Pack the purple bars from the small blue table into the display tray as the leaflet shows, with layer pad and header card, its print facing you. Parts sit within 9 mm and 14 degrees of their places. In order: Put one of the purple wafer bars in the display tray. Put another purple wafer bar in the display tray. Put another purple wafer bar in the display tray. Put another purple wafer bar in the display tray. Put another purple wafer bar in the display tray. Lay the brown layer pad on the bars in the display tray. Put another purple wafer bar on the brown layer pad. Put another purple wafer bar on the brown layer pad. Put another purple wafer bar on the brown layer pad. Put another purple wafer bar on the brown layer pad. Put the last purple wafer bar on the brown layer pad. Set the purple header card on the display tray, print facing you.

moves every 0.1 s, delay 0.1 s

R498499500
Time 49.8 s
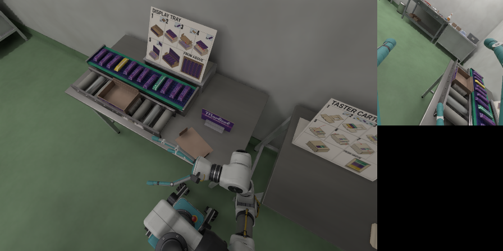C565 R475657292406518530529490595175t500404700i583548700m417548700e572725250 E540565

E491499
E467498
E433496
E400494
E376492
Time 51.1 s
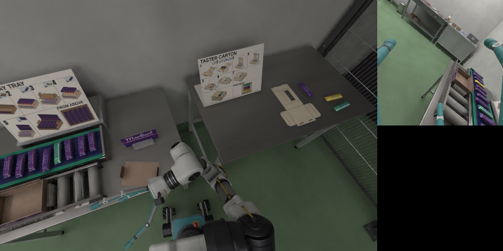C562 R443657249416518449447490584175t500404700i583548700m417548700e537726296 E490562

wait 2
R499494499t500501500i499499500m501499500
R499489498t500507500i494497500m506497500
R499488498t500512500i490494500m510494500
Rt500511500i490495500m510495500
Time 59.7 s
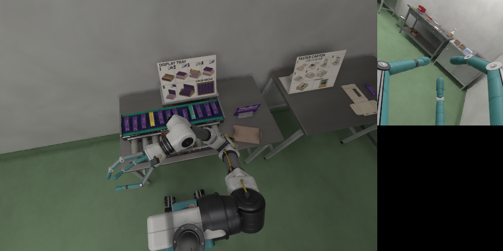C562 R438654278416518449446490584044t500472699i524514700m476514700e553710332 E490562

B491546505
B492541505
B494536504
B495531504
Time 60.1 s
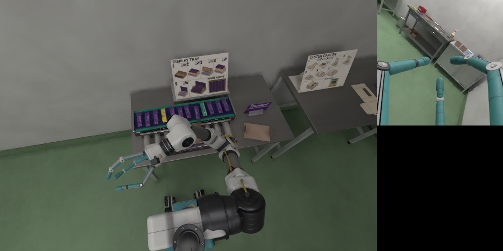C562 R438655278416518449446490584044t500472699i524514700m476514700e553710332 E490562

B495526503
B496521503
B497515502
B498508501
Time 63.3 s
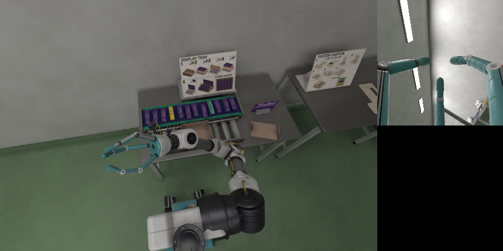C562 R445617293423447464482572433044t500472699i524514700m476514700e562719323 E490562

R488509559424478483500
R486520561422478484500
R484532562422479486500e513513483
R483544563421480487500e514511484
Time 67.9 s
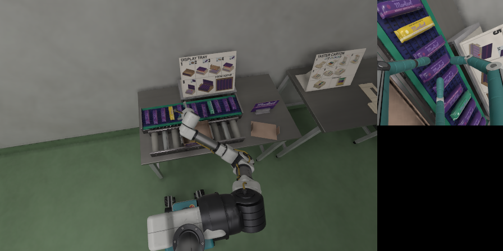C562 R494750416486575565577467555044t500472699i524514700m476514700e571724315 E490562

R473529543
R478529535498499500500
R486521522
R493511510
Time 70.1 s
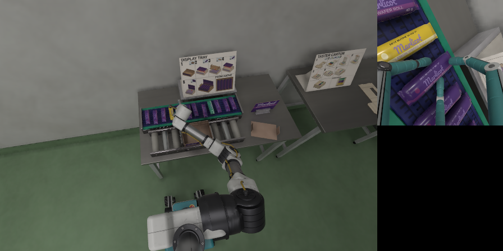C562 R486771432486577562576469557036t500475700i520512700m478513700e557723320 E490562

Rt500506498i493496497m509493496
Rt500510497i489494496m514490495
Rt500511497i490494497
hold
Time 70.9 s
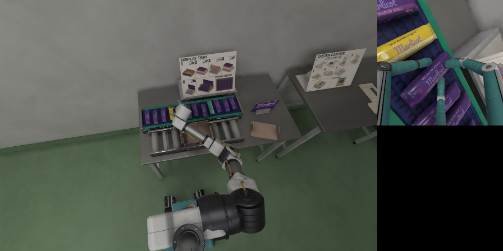C562 R486768432486577562576469557030t500476699i514508697m480513699e558722321 E490562

R506448481498501505500
R513455464496501510500
R520470448495501514500i499499500m508489497
R524484437494501517500t500509498i497498499m509488496e550520461
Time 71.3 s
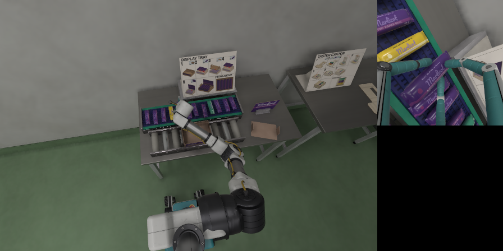C562 R488753425481578560579475557030t500476699i514508697m480513699e566722318 E490562

R526493432493502518500t500510498i496498499m511487496e553521452
R526498431493502519500t500511497i496498499m511487495e554519446
R526501430493502519500m511486495e553517441
R525504430493502520500t500510497e553514436
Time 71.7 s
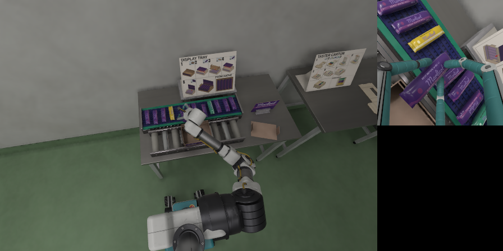C562 R495751404466576555583496556029t500476699i513507697m480512699e583729302 E490562

R522514436494501518500i498498499
R516531448495501514500
R509543464496501510500i499499500
R502546480
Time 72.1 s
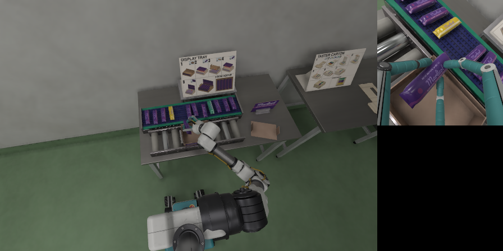C562 R501756384453572551582515555028t500476699i512507697m479512699e594733282 E490562

R499540491
R497531496
R498521497
R498511498
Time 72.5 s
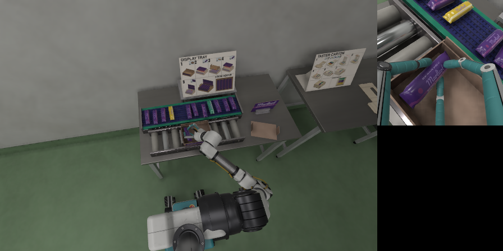C562 R501769381451571550582519554029t500476699i512507697m480512699e594735276 E490562

Ri500500501m511486495
hold
hold
hold
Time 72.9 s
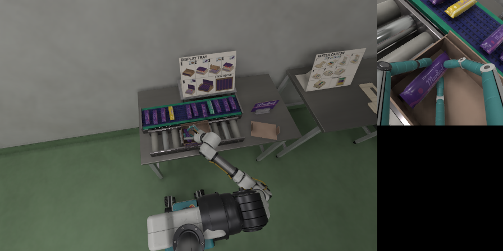C562 R501771381451571551582519554029t500476699i513507698m479512699e593736275 E490562

R499498499t500505499m505493498
R499497499t500501500m500500501
Rt500499500i501500500m499500500
Rt500498500i502501500m499500500
Rt500498500i503502500m499500499
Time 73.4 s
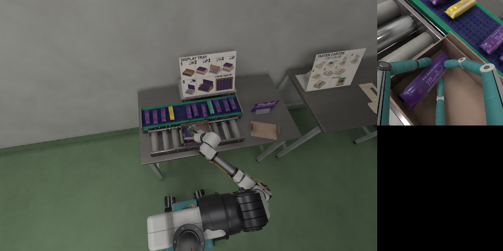C562 R501771381451571550582519554033t500474699i514508698m477513700e594736275 E490562

Rt500498500
Rt500499500i504502500
Ri507504501
R500493499500499499500i507504501m499501500
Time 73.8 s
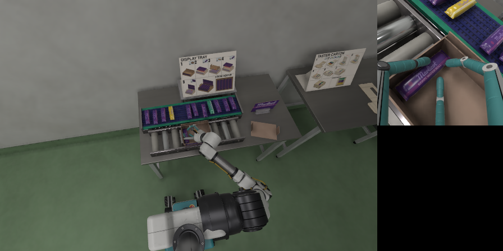C562 R501771381451571550582519554038t500472699i519511698m477513699e594736275 E490562

R502483499501499497500i505503501e508493509
R502468501501499495500
R501454504502498492500i502501500m499500500
R489450509503498489500
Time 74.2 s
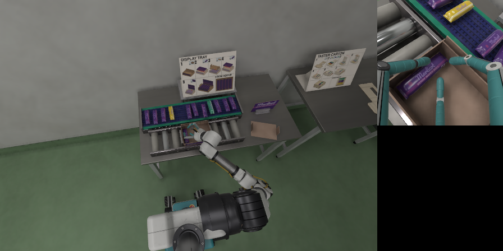C562 R502763381453573551582515555042t500472699i524513699m476514699e595734280 E490562

R471458516504498487500
R453472521504499487500
R441484525504499488500e440501550
R436492526505499488500e437498546
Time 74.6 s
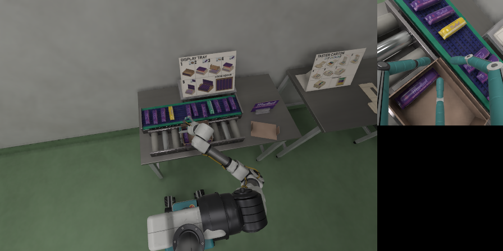C562 R491753388463576553582501557043t500472699i525514699m475514699e581734296 E490562

R435496526505499488500e437494542
R434498525506499489500e436491537
R435498525506500489500e436488534
R435498525506500489500e435484531
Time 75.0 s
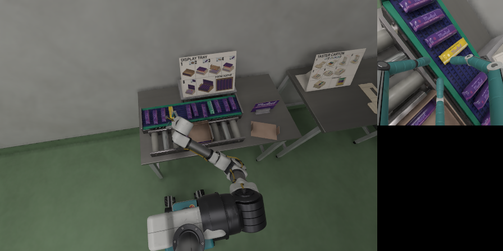C562 R471752397472577557581487557043t500472699i525514699m475514699e560732309 E490562

R435498526505500489500e435480529
R435499526505499490500e435477526
R435501526505499490500e435474522
R436506525505499492500e436472517
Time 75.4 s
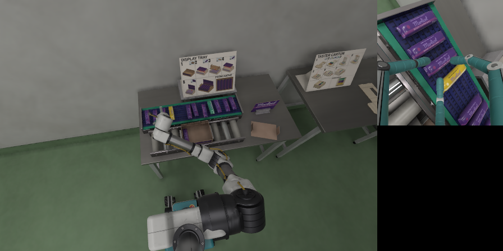C562 R451753406482577561579474556043t500472699i525514699m475514699e538724317 E490562

R437511525504499494500e437470512
R442517523503499496500e441471507
R449521521e447473503
R462518515
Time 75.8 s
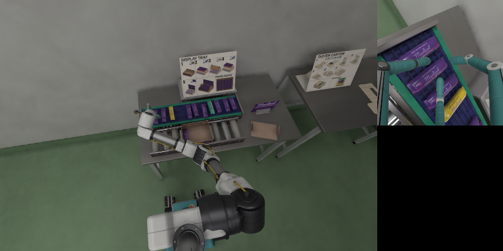C562 R433758414486576563576467556043t500472699i525514699m475514699e519715320 E490562

R478511509
hold
R498501500
hold
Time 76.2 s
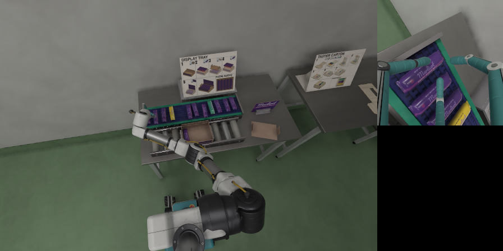C562 R427761417486576564576467556043t500472699i525514699m475514699e513712320 E490562

hold
hold
hold
R499510501500501500500
R497521503
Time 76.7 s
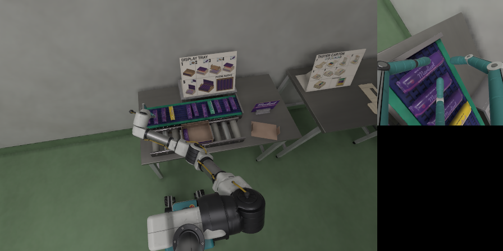C562 R427761417486576564576467556043t500472699i525514699m475514699e513712320 E490562

R496527505
R497525504
R498516502
hold
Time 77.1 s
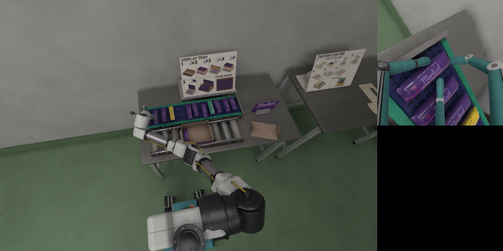C562 R426770419486576564577467555043t500472699i525514699m476514699e510711318 E490562

hold
hold
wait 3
Rt500504500i496498500m504498500
hold
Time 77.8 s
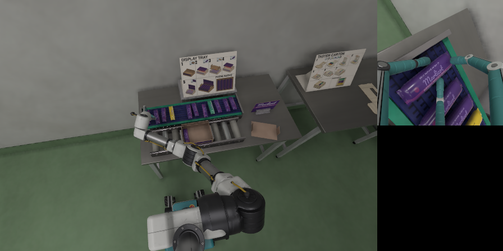C562 R426770419486576564577467555042t500473699i524514699m476514699e509712318 E490562

Rm504498500
Rt500498501i496498501m499500500
Rt500501500i498499500m503498499
Rt500506499i494496498m508495498
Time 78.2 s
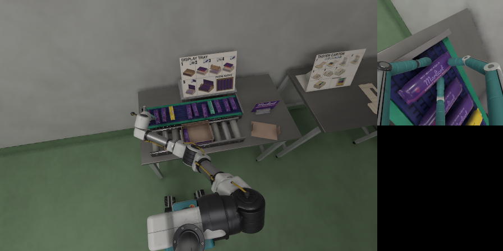C562 R426770419486576564577467555037t500474700i519511700m478514700e510712318 E490562

Rt500511497i490494496m514492496
Rt500511497i490494496m513491496
Rm512489496
Rt500508498i496498499m509489496
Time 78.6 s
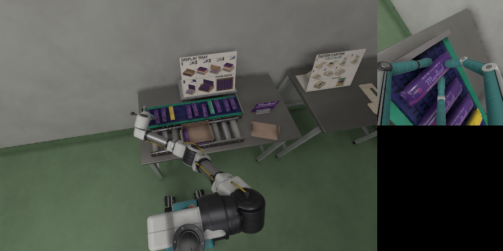C562 R426770419486576564577467555029t500477699i514508697m481514699e510712318 E490562

R500494499t500506499i499500501m507490497
R499484499
R501468499t500506498
R504452498500501499500t500507498e508492512
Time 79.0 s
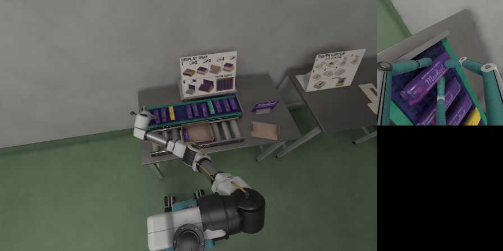C562 R426768419486576564577467555030t500476699i514508698m480513699e510712318 E490562

R515448494500501497500i498499499m507490497e517496513
R531455488500501495500e528504511
R548469483500500492500i498498499e539514506
R559483479500500491500t500508498i497498499m509489496e545520502
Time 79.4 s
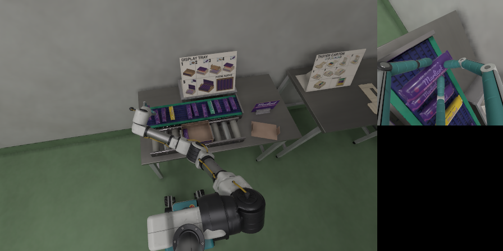C562 R435752416490576564576464555028t500476699i512507697m480513699e519712322 E490562

R564493477500501490500t500510497i496498498m510488495e548522498
R566498477500501490500e548521496
R566499477500501489500e548519495
R566500477500501489500i500499500m510487496e548517494
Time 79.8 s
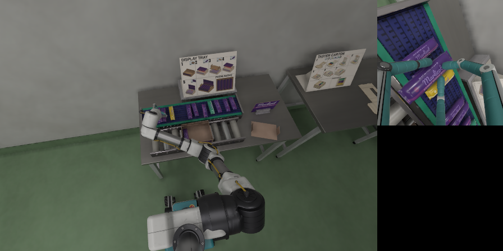C562 R456750409498577564572456555026t500476699i509505695m481513699e535720321 E490562

R566500476500501489500e547514493
R566500476500501489500e548512491
R566500476500501489500e548510490
R566500477500502489500e548508489
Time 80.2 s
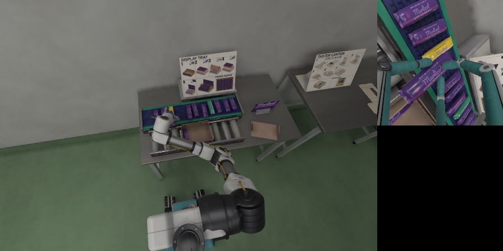C562 R478750402507576565566448554026t500476699i509505695m481513699e550724319 E490562

R565501477500502489500e548506488
R565500477500501489500i500501501m510486496e549504487
R565500477500501489500e550502486
R565499477500501489500e551500484
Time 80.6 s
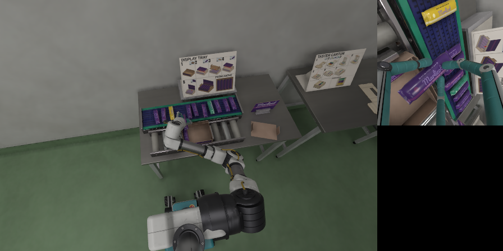C562 R500751395516574565560441553026t500476699i510506696m480513699e566726314 E490562

R565501477500501490500e551498483
R564504477500501490500e552496480
R558515480500501491500e549496478
R547531484500501492500e541498476
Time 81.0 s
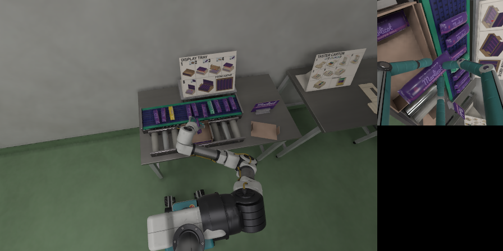C562 R521752388525572565554434553026t500476699i510506696m480513699e583725308 E490562

R532543490e529501477
R518545494500501497500e517504481
R508539497e509504487
R503529498
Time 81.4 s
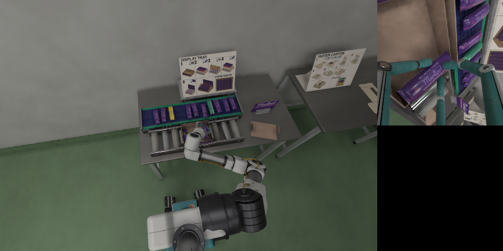C562 R530766386529571564551432552026t500476699i510506696m480513699e590726302 E490562

R501519499
Rt500509498i499500499m509485496
hold
hold
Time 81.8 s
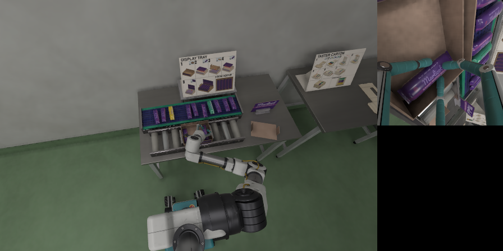C562 R530771386529571564552432552026t500476699i509506696m479512699e590727300 E490562

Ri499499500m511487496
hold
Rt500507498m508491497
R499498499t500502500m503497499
